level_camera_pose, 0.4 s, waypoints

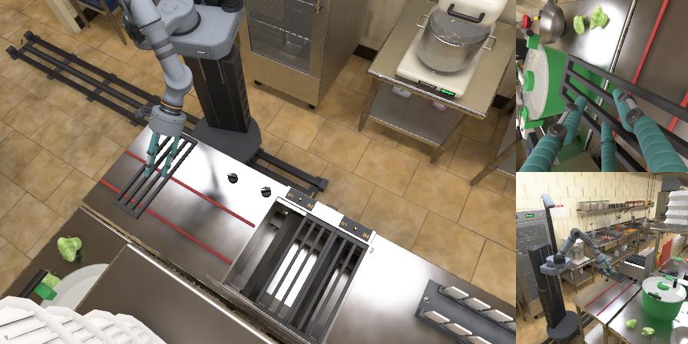R -403 949 488, -40 68 -61, -55 36 76, 47. Base. Camera 2072, -7 89 44, 100 8 0
R399737372460568439445536576047 B500500500

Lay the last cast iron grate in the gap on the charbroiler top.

R412737366461567437444537574038
